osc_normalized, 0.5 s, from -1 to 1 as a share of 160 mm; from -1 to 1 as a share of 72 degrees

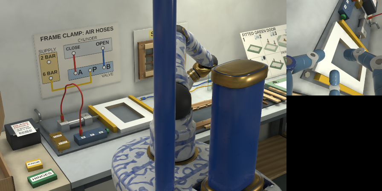R 435 -325 940, 39 71 -58, 90 -17 40, 35, tips 0 -25 146, 22 12 147, -22 13 147. Base. Camera -651 729 1587, 70 -60 -38, -66 -75 -2

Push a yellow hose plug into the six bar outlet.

[0.000, 0.000, 0.000, 0.000, 0.000, 0.000, 0.51, 0.000, 0.000, 0.000, 0.000, 0.000, 0.000, 0.000, 0.000, 0.000, 0.123, -0.777, 0.083]
